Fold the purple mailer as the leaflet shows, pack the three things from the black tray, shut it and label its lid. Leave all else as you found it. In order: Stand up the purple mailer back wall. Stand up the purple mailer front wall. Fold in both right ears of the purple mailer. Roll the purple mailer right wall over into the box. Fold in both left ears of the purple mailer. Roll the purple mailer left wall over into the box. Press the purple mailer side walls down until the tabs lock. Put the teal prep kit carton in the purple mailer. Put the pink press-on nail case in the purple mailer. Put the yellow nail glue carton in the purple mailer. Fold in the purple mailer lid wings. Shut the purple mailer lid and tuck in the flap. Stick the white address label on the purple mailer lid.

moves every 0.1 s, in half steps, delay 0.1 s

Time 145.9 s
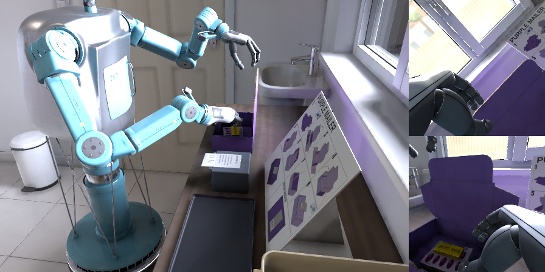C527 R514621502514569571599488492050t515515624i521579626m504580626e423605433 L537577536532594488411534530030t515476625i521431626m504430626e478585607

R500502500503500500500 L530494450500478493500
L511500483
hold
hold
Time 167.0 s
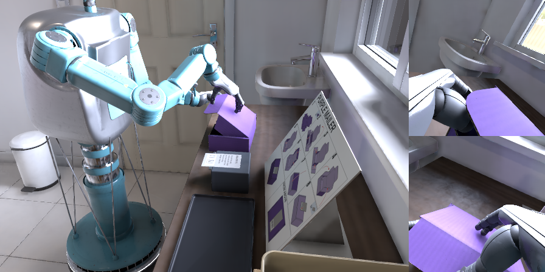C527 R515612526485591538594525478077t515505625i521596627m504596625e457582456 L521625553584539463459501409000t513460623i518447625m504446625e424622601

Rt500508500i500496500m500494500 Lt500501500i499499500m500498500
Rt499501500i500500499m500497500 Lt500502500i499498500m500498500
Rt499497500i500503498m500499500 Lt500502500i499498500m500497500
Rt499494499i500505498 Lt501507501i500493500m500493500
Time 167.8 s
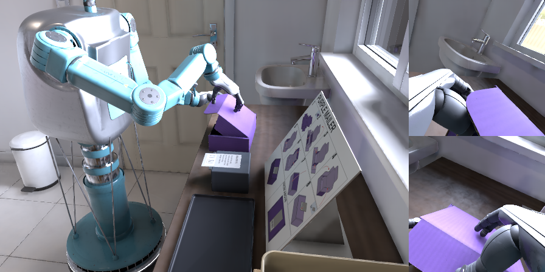C527 R515612526485591538594525478074t516505625i521594626m505593625e457582456 L521625553584539462459501409016t515470624i519439625m504438626e424622601

Rt500497500i500502499 L472494507t501502501
L457494513502502501500m500500499
Rt500498500 L455494519502510501500t499498500
L463494532505522504500
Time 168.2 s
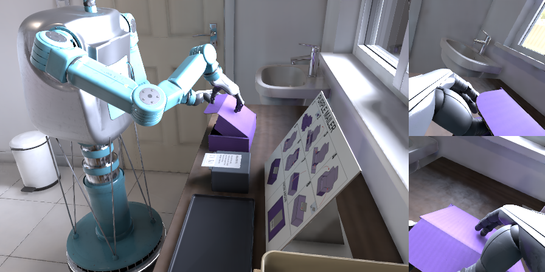C527 R515612526485591538594525478079t515501625i521596625m505594625e457582456 L516624554584539462458501409021t516474624i521438625m504438626e420622603

L477496553508536506500i500499500e490462626
Rt500498500i500499500m499501500 L494494561510546507500i500498500m500498500e510436651
L511490554514550505500t500499500i500498500e529420643
Rt500499500m499501501 L528486542520548503500i500498500e544410620
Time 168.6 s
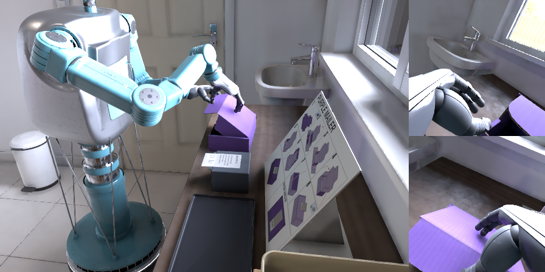C527 R515612526485591538594525478080t515500624i521596625m505594625e457583456 L511623563571545446438504422020t515472624i521437625m504437625e418614626

L540482533522548501500e559404598
L546478525522548501500m500499500e566400578
L550478513520548503500
L557476498520548503500
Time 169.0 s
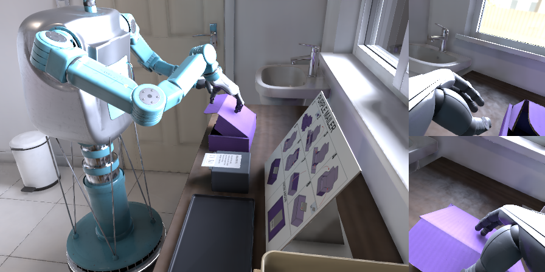C527 R515612526485591538594525478082t515499624i521595625m504596625e457582456 L517620570548555432414512450021t515471624i521435625m504436625e429595648

Rm500499500 L565474481520548503500
L572470469522546501500e590448488
L576472460522544501500e592462469
Rm500499500 L575478449519542502500e592470455
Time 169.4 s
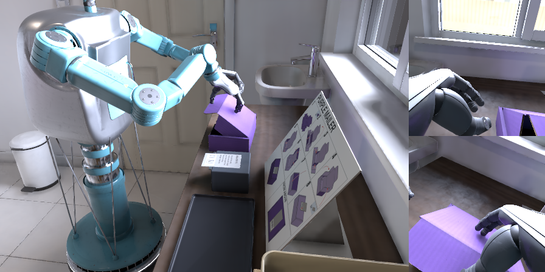C527 R515612526485591538594525478082t515499624i521595625m504596625e457582456 L529615567523566429403516484022t515471624i521435625m504435625e446580651

L573488440514536501500e592478439
L569502429512530501500e586490427
Rm500498500 L560514418512524501500
L550522412510520500500
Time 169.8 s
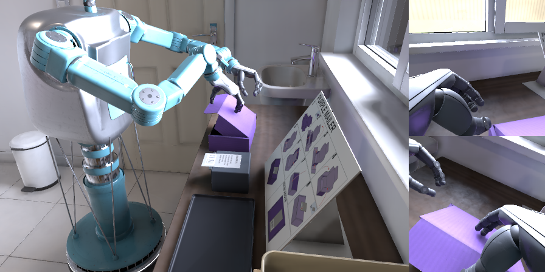C527 R515612526485591538594525478082t515499624i521595625m504596625e457582456 L544613555503574433402515512022t515471624i521435625m504435625e465575639

L526526417507514500500
L504526425506510499500
L489526431
L488524440
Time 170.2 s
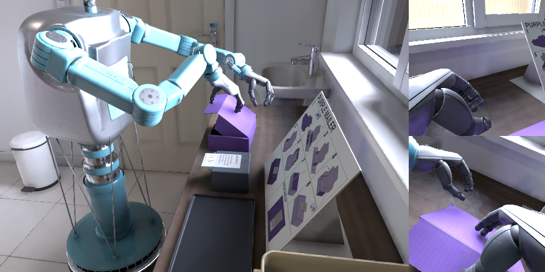C527 R515612526485591538594525478082t515499624i521595625m504595625e457583456 L550617538495578437404514524022t515471624i521435625m504435625e476578623

L491514466
L497504488
hold
hold
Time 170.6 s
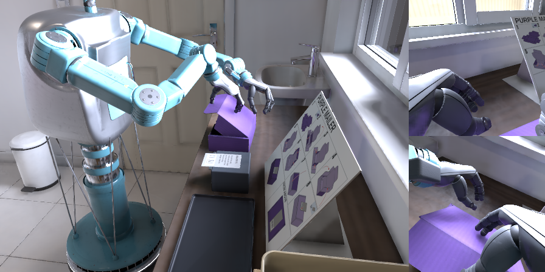C527 R515612526485591538594525478081t515499624i521595625m504595625e457583456 L548621530495578438404514525022t515471624i521435625m504435625e477580617

R498498499 L488514503500502500500
R497496500500502500500m499499501 L476526505
L476526505
R499500502500502497500t500502500i500497500m500497500 L485518503
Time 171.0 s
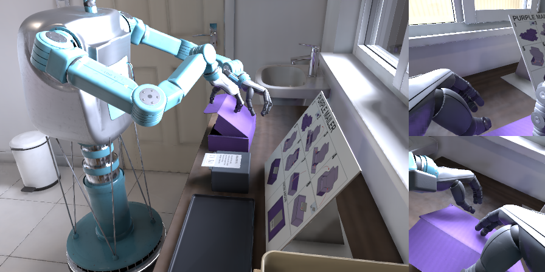C527 R514612526485591538594525477081t515499624i521595625m504595625e457583456 L546623530495578438404514526022t515471624i521435625m504435625e475582619

R497506500495500486500t500505501i500496501m500498500 L492510501
R497512500493500472500t500511501i500492501m501496500e488510483
R497516500491500466500t500518501i500489501m500495500 Lt499503500
R498516499490500464500t500516500i500491500 Lt499504501
